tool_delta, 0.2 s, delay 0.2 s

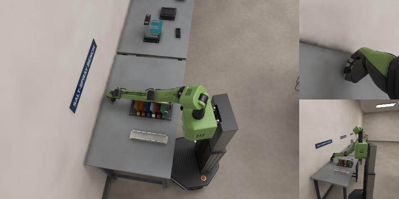R -461 1863 955, 0 100 0, -79 0 61, 21, tips 15 28 124, 24 65 125, 6 64 125, -10 40 65. Base. Camera 1881, -7 89 45, 100 8 0

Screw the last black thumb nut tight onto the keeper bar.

R510495450498501501485t501509498i499496499m500497499r500500496 B500500500
